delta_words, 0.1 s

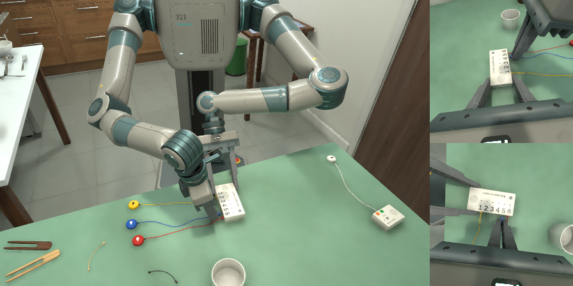R -6 645 483, 25 97 6, 24 0 -97, 6. L 27 641 579, 17 76 -62, -97 0 -26, 60. Camera 1424, 0 63 78, 100 0 0

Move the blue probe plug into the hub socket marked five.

R right 3 away 1 close 6 L down 1 tipaway 0 close 10
